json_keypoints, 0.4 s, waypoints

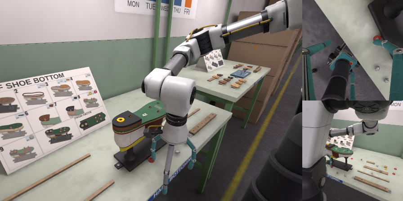R 337 128 30, -1 0 -100, 18 -98 0, 139, tips 0 -76 200, 66 38 200, -66 38 200. Base. Camera 242 495 482, 39 -80 -45, -89 -46 5
{"arm": {"points": [338.9, 127.7, 150.4, 322.7, 205.8, 30.6, 351.6, 49.7, 30.2], "thumb": [0.0, -76.1, 199.6], "index": [65.5, 37.6, 199.8], "middle": [-65.6, 38.1, 199.8]}, "base": [0.0, 0.0, 0.000]}

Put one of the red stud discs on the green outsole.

{"arm": {"points": [349.9, 122.1, 140.9, 334.3, 201.0, 21.5, 361.9, 44.1, 20.4], "thumb": [0.0, -76.3, 199.5], "index": [65.9, 37.7, 199.8], "middle": [-65.8, 38.4, 199.8]}, "base": [0.0, -0.4, 0.000]}
